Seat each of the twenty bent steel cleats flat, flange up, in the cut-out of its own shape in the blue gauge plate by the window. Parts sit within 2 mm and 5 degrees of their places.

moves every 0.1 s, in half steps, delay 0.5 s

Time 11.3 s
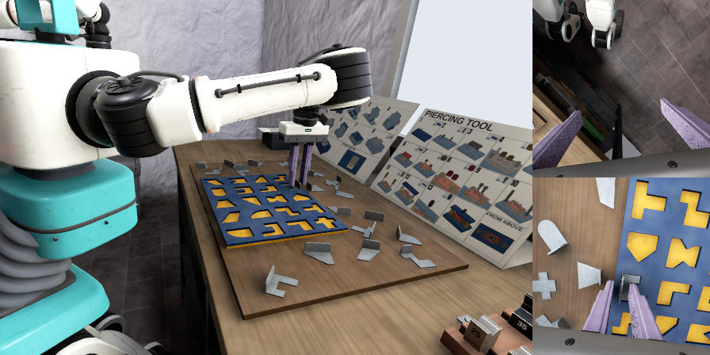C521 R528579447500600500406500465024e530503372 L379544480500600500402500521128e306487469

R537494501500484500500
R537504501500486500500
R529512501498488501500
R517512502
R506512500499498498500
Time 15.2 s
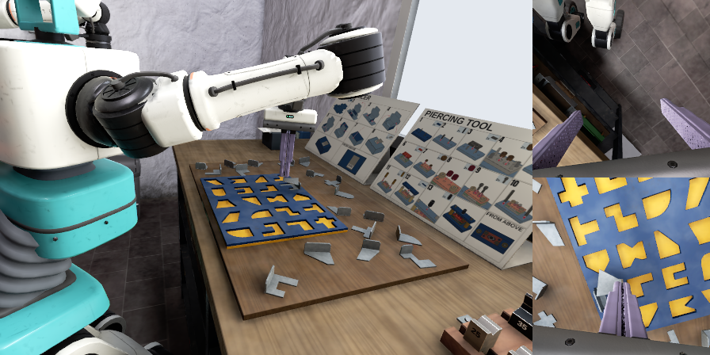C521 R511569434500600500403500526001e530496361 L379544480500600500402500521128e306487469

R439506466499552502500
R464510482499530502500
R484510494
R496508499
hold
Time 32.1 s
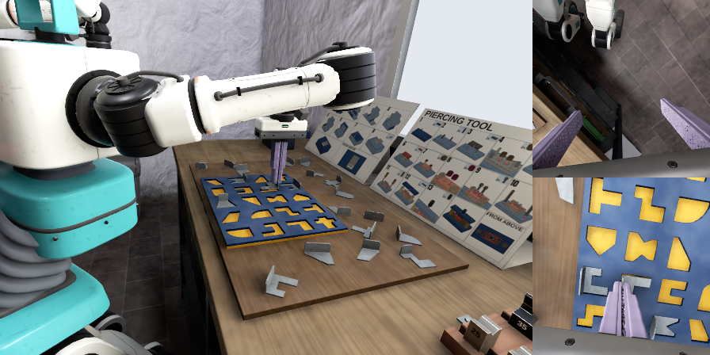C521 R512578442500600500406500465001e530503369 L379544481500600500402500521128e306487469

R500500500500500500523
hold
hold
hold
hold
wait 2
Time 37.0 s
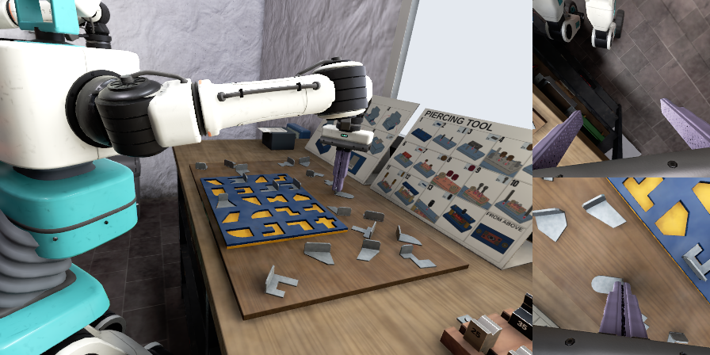C521 R557581445500600500413500550001e530508376 L379544481500600500402500521128e306487469

R461480494500510500500
R433494491500516500500
R410498486500522500500
R393500485500526500500
R384500485501528502500e499484480
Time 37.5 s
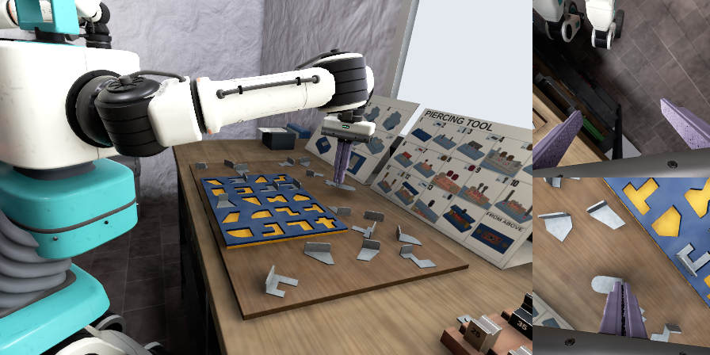C521 R556572445500600500414500550001e529503375 L379544481500600500402500521128e306487469

R382500483499528502500
R382500483499528502500
R382500483499528502500
R382498483501528502500
R382500485501528502500e488474524
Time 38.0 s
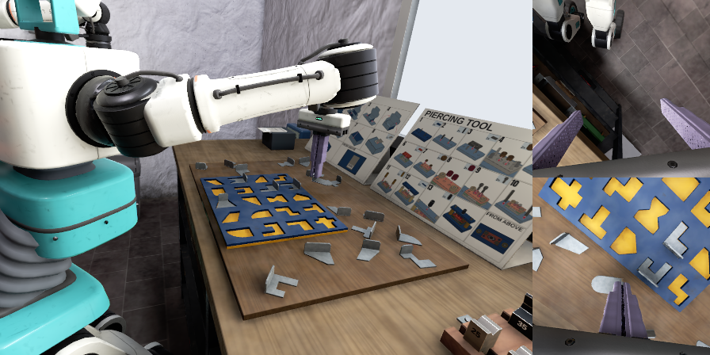C521 R533571442501600501425500566001e530500366 L379544480500600500402500521128e306487469

R382500485499526502500e484470533
R389500486499526502500e482472540
R399502485499524502500e480474540
R423504489501518502500
R449506493501512502500
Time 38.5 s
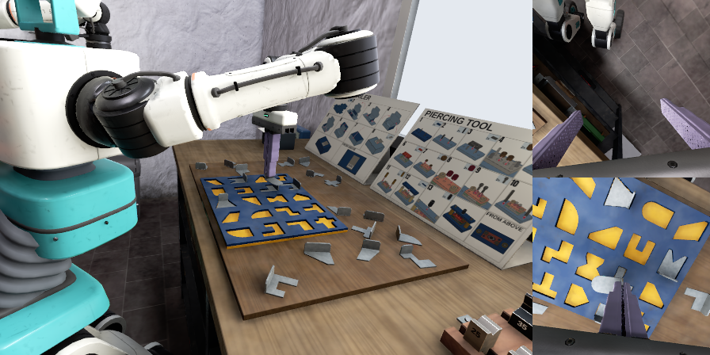C521 R500570437501600501445500584001e528495369 L379544481500600500402500521128e306487469

R475508498
R490510501
hold
R500502500
hold
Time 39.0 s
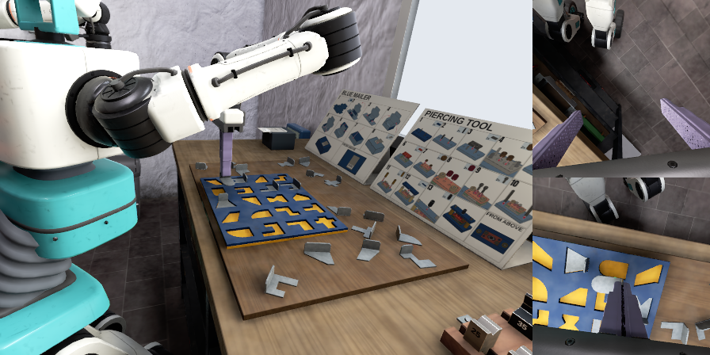C521 R475571434501600500464500593001e523489379 L379544481500600500402500521128e306487469

hold
R500506500500502500500
R500514500
R499520498
R498522501
R498518501
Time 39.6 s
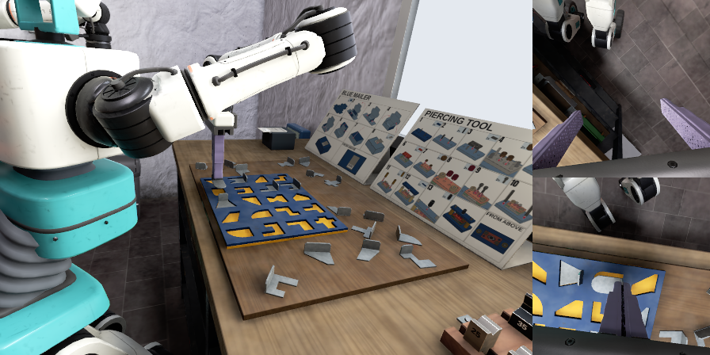C521 R472573434500600500465500594001e523489380 L379544480500600500402500521128e306487469

R500514500
R502510499
R500506500
hold
R500502500
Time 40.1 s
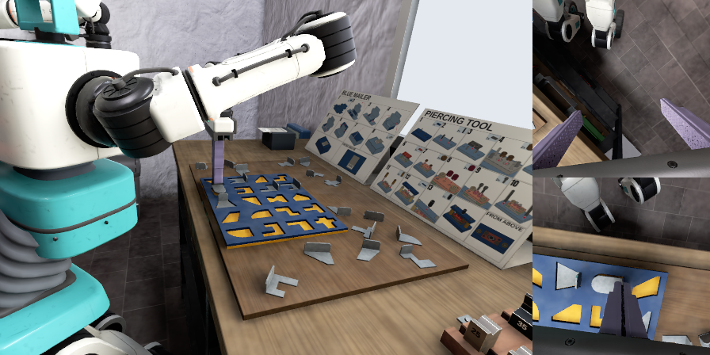C521 R472577434500600500466500594001e523491382 L379544480500600500402500521128e306487469

hold
hold
R500502500500500500523
hold
hold
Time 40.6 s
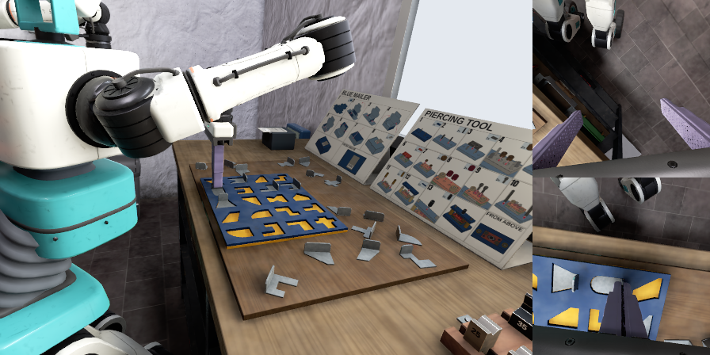C521 R472579434500600500466500594001e523492382 L379544480500600500402500521128e306487469

hold
hold
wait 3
R500490500
R500480500500502500500
R502470506500504500500
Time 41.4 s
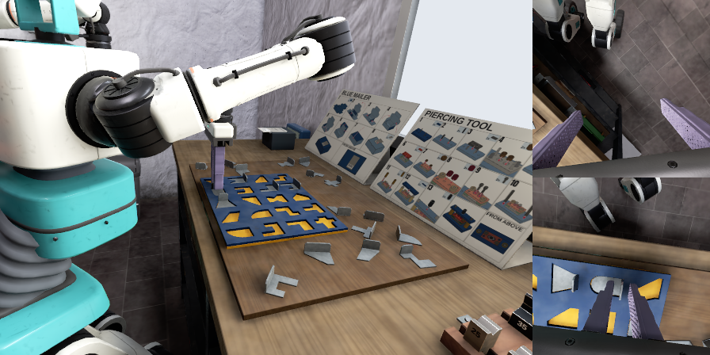C521 R472579434500600500466500594024e523492382 L379544480500600500402500521128e306487469

R502466516500508500500
R500476541500524500500
R503492565500540500500e474486544
R502500588500552500500e466490559
R505500606500560500500e458496569
R505500612500566500500
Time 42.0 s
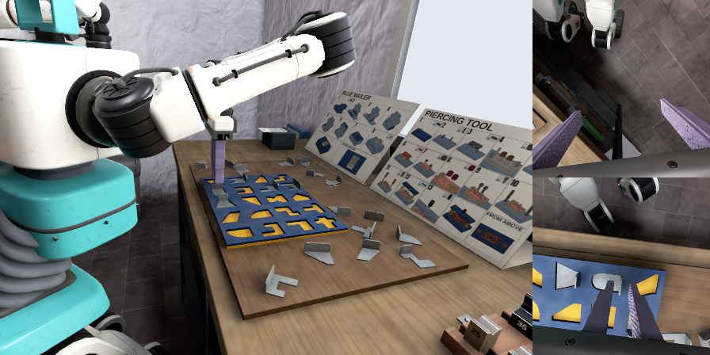C521 R472573435500600500469500595024e522490381 L379544480500600500402500521128e306487469

R505500612502566499500
R504502609504564499500
R504502600502558499500
R503506576502544499500
R502512549502528499500
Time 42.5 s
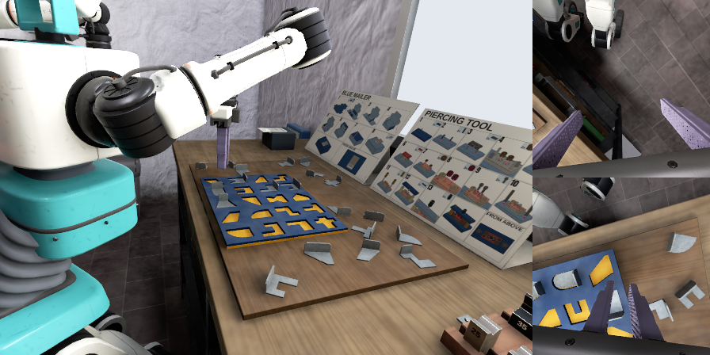C521 R473572460500600499520501598024e512489399 L379544481500600500402500521128e306487469

R503512526504514499500e483504515
R501512510
R501506502502502499500
hold
R500500500500500500500
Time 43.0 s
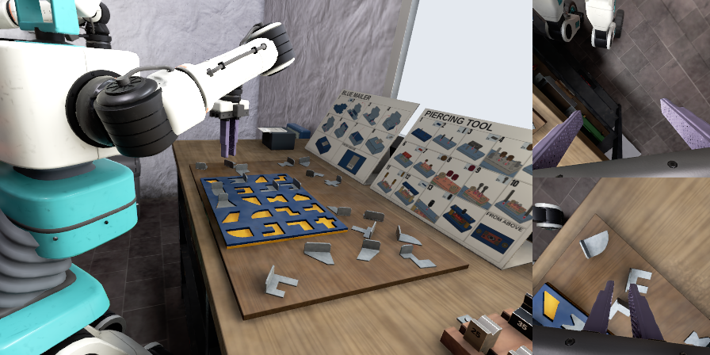C521 R474573483499600499562501578024e500494414 L379544481500600500402500521128e306487469

R500500500
R500502500
R500512500
R499522498
R499524498
R502520499
R500512500
